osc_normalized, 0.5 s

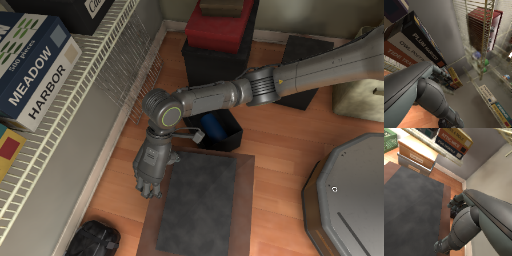R 688 -388 464, -7 -5 -100, 80 60 -9, 99, tips 18 -3 148, 25 114 149, 5 114 149, -15 115 144, -33 115 126. L 424 333 570, 62 -77 12, -78 -63 1, 114, tips 18 13 147, 25 -124 148, 5 -125 149, -15 -125 145, -33 -123 122. Camera 638 -150 1138, -10 -46 -88, -91 40 -10

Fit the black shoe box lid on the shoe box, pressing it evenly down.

[-0.001, -0.003, -0.006, 0.000, 0.000, 0.000, -0.73, 0.000, 0.000, 0.000, 0.000, 0.000, 0.000, 0.000, 0.000, 0.000, 0.000, 0.000, 0.000, 0.000, 0.000, 0.000, 0.000, 0.000, 0.000, 0.000, 0.000, 0.000, -1.00, 0.000, 0.000, 0.000, 0.000, 0.000, 0.000, 0.000, 0.000, 0.000, 0.000, 0.000, 0.000, 0.000, 0.000, 0.000]
